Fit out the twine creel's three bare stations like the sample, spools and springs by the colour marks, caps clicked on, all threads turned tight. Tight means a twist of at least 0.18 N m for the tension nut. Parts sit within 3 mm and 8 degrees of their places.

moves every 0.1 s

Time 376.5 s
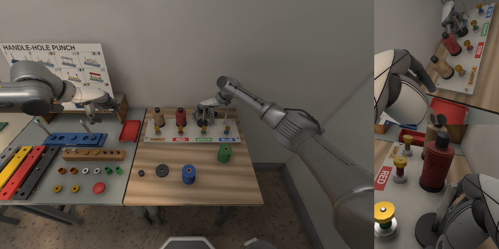C548 R520659393488594468406500534035t513515626i517584626m507548567r488546560e582594323 L425611353500600500429500430024t515477622i517421624m507453580r489457571e355529272 E500548

Rt499495505i500505505m500500501r500500501
Ri500506505m500499506r500498505
Rt499497502m500498508r500499506
R501500498t500497499m500498508r501499506
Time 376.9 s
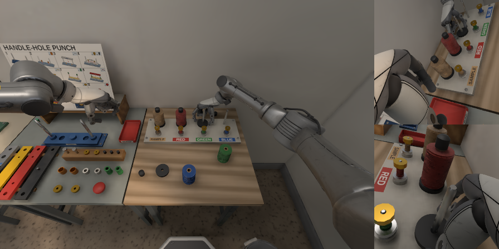C548 R520658393489594468406500534039t513513630i516590631m507547574r489545565e582594324 L425611354500600500429500430024t515477622i517421624m507453580r489457571e355529272 E500548

R501493498m500500506r501499506
R501483498m500501504
R501469498t500499500i500501500m500501503r500499503
R501458498t500500501
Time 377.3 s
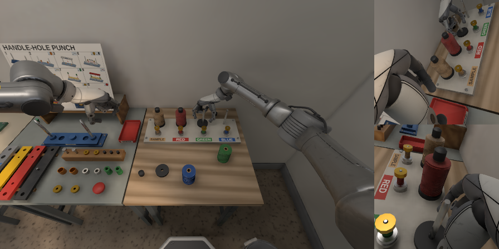C548 R520650393489594468406500534042t512510629i516590631m507547579r489543570e585592323 L425611353500600500429500430024t515477622i517421624m507453580r489457571e355529272 E500548

R502455497r500500501
R503459493501500500500
R507468485502501500500e525489495
R511475475502501499500
